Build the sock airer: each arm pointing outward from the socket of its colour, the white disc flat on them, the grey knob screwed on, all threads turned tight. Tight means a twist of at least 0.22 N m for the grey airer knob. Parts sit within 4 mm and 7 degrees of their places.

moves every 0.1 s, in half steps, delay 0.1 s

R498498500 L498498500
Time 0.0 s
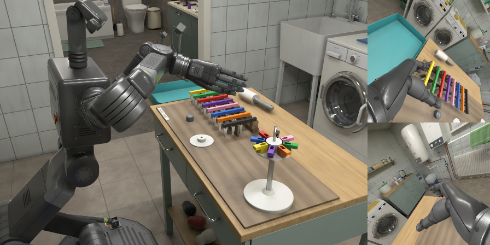C528 R533594499580542543551492414096t515488623i521606624m504606625r487607622l472604602e462581426 L500642638558533426440456433096t515512623i521394624m504394625r487393622l472396602e403673650

R498494500 L498494500
R496482501e490476501 L498482500e496484501
R496468499e484454502 L498468500e494466499
R496454499500500498500e480434501 L496454501e490450498
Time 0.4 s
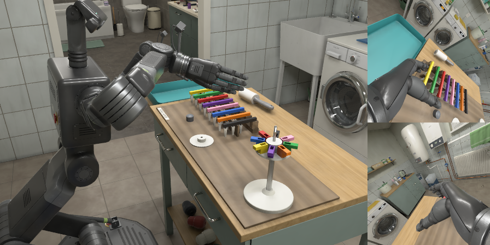C528 R533590499580541543550492414096t515488623i521606624m504606625r487607622l472604602e460577426 L500638638558533426440456433096t515512623i521394624m504394625r487393622l472396602e403670650

R496448499e480430503 L496448501e491444497
R498438500e479426505 L498438500500500498500e496440501
R498442500e482432505 L500444500e498444498
R500452502e488438504 L500452502e495448497
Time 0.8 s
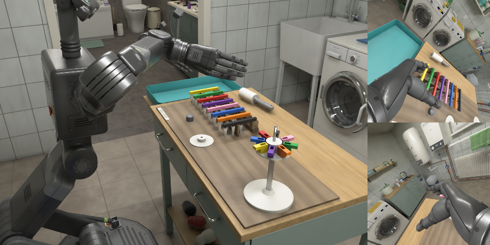C528 R532579499580541543550492414096t515488623i521606624m504606625r487607622l472604602e456563427 L499627638559532426439457433096t515512623i521394624m504394625r487393622l472396602e402658650

R500460502e492442503 L500460500e493452495
R500458500e492442503 L500458500e493452495
R500456500e492442503 L500458502e495450495
R500450502e493440505 L500452502e497448496
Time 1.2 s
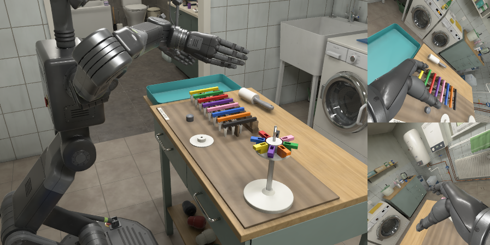C528 R532571499580541543550492414096t515488623i521606624m504606625r487607622l472604602e455551427 L500619638559532426439457433096t515512623i521394624m504394625r487393622l472396602e401649649

R500452502e495442505 L500454500e498448498
R500456502e494446503 L500458500e497452496
R500458502e496448503 L500458502500500502500e497452496
R500456502e497446505 L500456502e498452498
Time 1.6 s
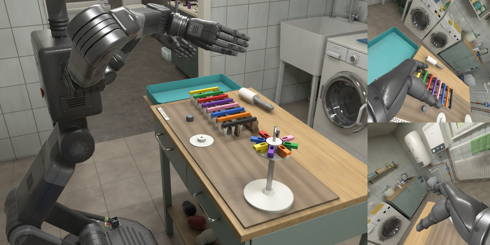C528 R533562499580541543550492414096t515488623i521606624m504606625r487607622l472604602e454540428 L500610638558533426440456433096t515512623i521394624m504394625r487393622l472396602e400639648

R502456502e497446505 L500456502e498452498
R502458502e497448505 L500460502e495456497
R500466500500500502500e500452502 L500468500e493460495
R500476500e502462502 L500478500e491468495
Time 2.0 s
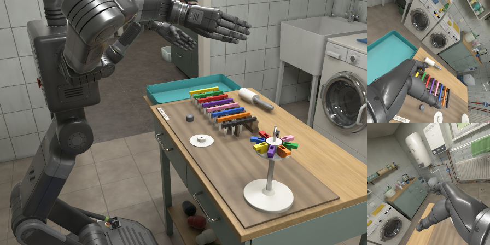C528 R533554499580541543551492414096t515488623i521606624m504606625r487607622l472604602e453530429 L500602638558533426440456433096t515512623i521394624m504394625r487393622l472396602e399630648

hold
hold
hold
hold
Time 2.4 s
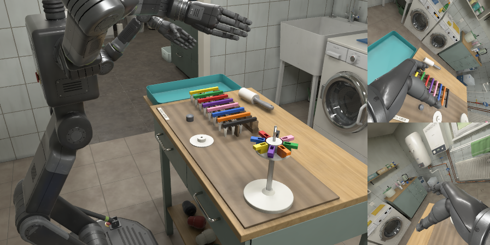C528 R533553499580542543551492414096t515488623i521606624m504606625r487607622l472604602e454527429 L500601638558533426440456433096t515512623i521394624m504394625r487393622l472396602e399628648

hold
hold
B501498497
B503494489
B505488479
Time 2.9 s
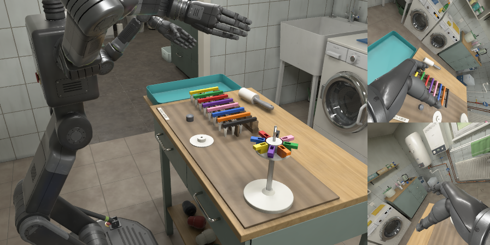C528 R533553498580542543550492414096t515488623i521606624m504606625r487607622l472604602e453527428 L501601638558533425439456434096t515512623i521394624m504394625r487393622l472396602e401628647

B508482468
B511476458
B513470449
B514465442
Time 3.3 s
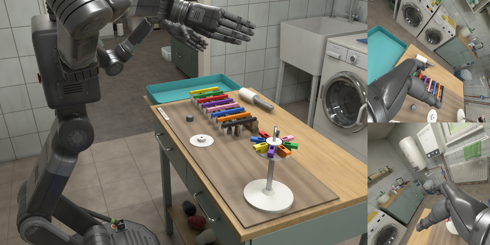C528 R535553478584542534540492409096t515488623i521606624m504606625r487607622l472604602e447528414 L518601620550533420432456441096t515512623i521394624m504394625r487393622l472396602e423628638

B515462436
R498498498 B516460430
B516457425
B517455422
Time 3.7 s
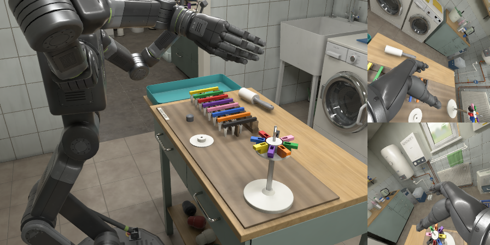C528 R534553438589542516521492403096t515488623i521606624m504606625r487607622l472604602e434527393 L545601581532533411422456456096t515512623i521394624m504394625r487393622l472396602e456628617

B518454421
B518454421
B517454422
B516457426
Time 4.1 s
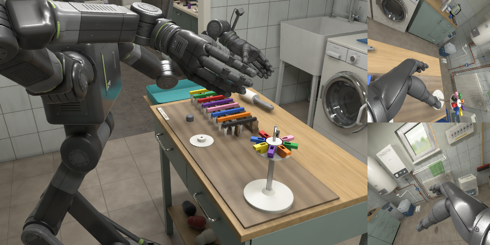C528 R521553393591542494497492400096t515488623i521606624m504606625r487607622l472604602e413527373 L566601528510533406414456475096t515512623i521394624m504394625r487393622l472396602e488628585

B516460431
B515463437
B513468445
B511473453
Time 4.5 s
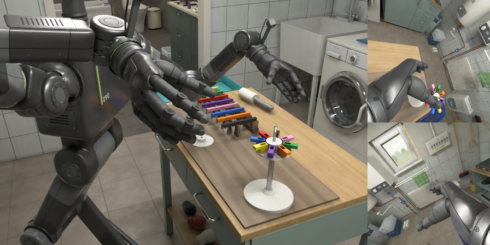C528 R501553357588542476477493403096t515488623i521606624m504606625r487607622l472604602e393527361 L573601480491533406410456493096t515512623i521394624m504394625r487393622l472396602e508628555

B509478461
B507484472
B505490482
B502496492
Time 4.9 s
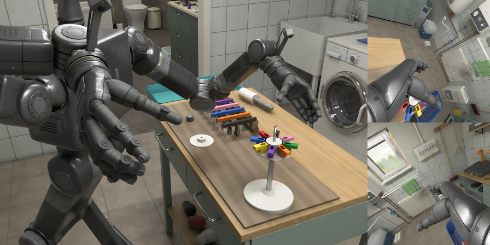C528 R488553340585542467467493406096t515488623i521606624m504606625r487607622l472604602e383527357 L573601455481533408410456503096t515512623i521394624m504394625r487393622l472396602e515628539

hold
hold
hold
hold
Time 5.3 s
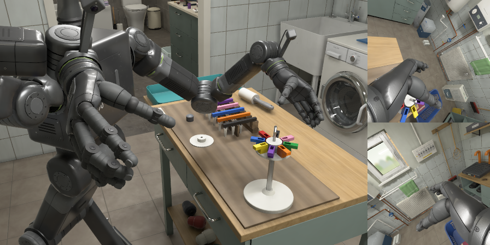C528 R487553341584542466466492406096t515488623i521606624m504606625r487607622l472604602e382527357 L573601455480533408410456504096t515512623i521394624m504394625r487393622l472396602e516628538

hold
hold
hold
hold
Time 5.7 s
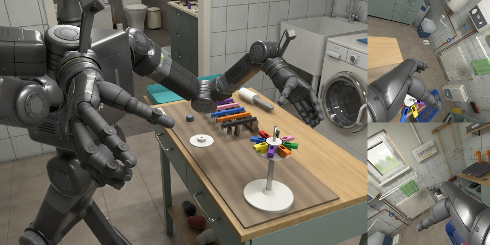C528 R487553340584542466466492406096t515488623i521606624m504606625r487607622l472604602e382527357 L573601454480533408410456504096t515512623i521394624m504394625r487393622l472396602e516628538

L496504515501494496500t500498501i500502501m500502500r500502500l500501501
L493510531505488491500t500493501i500507501m500508500r500508500l500505503
L487518559508476485500t500489501i500511501m500512500r500512500l500508504
L482524582511464478500t500487500i500513500m500512500r500512500l500508504
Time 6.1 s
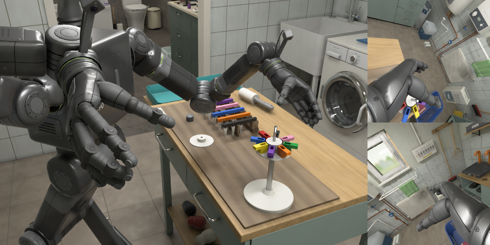C528 R487553340584542466466492406096t515488623i521606624m504606625r487607622l472604602e382527357 L573602458486536408408460498093t515507624i521400625m504399625r488398622l472399604e512630543

L478528596515456478500t500488500i500511500m500512500r500512500l501508504
L477526601515452482500t500488500i500511500m500512500r500512500l501507503
L477526601516448485500t500486500i500512500m500512500r500512500l501510502
L478524598517448491500t500487500i500512500m500512500r500512500l500512501
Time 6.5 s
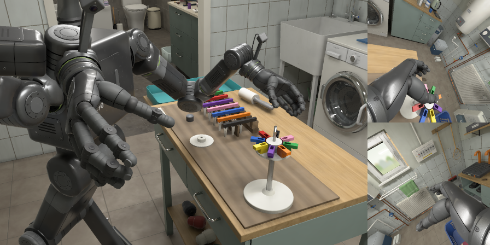C528 R487553340584542466466492406096t515488623i521606624m504606625r487607622l472604602e382527357 L570608477520544412409475466062t515492624i521415626m504414625r488414622l473409609e498635556

L480522596518448497500t500489500i500512500m500512500r500512500l500511500
L482522596518446501500t500491500i500511500m500512500r500512500l499510500
L484522595517446508500t500493500i500505500m500505500r500505500l500509500
L484524593518446513500t500498500i500504500m500504500r500504500l500504500
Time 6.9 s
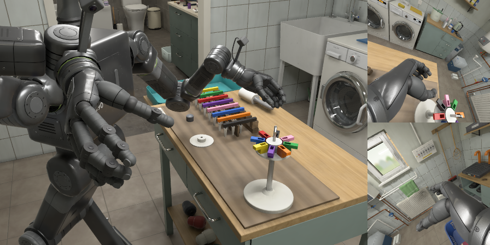C528 R487553340584542466466492406096t515488623i521606624m504606625r487607622l472604602e382527357 L567613497550553431427483434034t515478624i521429626m504429625r488429622l472424609e490637561

L486526593517448518500t500497500l500504500
L487528589515450520500t500497499i500504499m500503499
L492522566511462519500t500499500i500501500m500501500e511490506
L497516545508474515500t500499500
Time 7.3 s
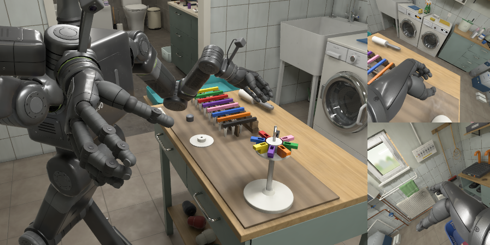C528 R487553340584542466466492406096t515488623i521606624m504606625r487607622l472604602e382527357 L564618516562565456455484412027t515474624i521433625m504432625r488431622l472429609e490636562

L499512531506482513500
L498512529506484511500
L500510524503486510500e513466532
L500512526504484512500e526404589
